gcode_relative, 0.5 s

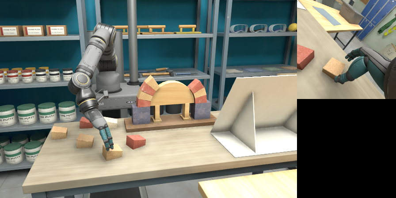R 622 -19 59, -5 20 -98, 96 28 0, 63, tips 13 2 105, 18 77 106, 3 77 106. Base. Camera 1329 -2 423, -94 17 -30, 18 98 -1

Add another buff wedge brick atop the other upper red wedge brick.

G91 G1 X-3.2 Y10.0 Z-26.6 A0.0 B0.0 C0.0 S50.0
M100 (thumb) 0.2 5.8 0.1
M100 (index) -0.1 -6.0 0.0
M100 (middle) 0.1 -8.2 0.0
